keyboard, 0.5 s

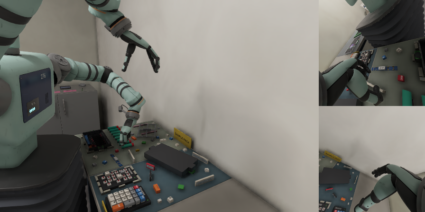R -59 72 615, 0 100 0, 99 0 12, 81, tips 13 -10 103, 18 89 104, 3 90 105. L -147 433 792, -6 100 6, 19 -5 98, 25, tips 13 -13 90, 13 -65 91, 5 -37 62. Base. Camera 1297, 1 30 95, 100 -2 0

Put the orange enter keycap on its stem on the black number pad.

L> d14 f2 w113 k2 q34 l3
